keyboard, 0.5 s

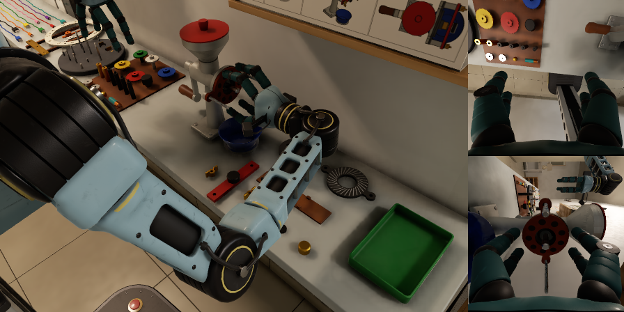R -32 445 673, -69 0 72, 0 -100 0, 76, tips 19 -46 131, 19 46 131, -19 46 131, -19 -46 131. L -334 373 832, 0 100 0, 76 0 -65, 112, tips 19 66 131, 19 -66 131, -19 -66 131, -19 66 131. Base. Camera 595, -6 69 72, 100 8 0

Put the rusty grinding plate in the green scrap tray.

R> a8 f1 w9
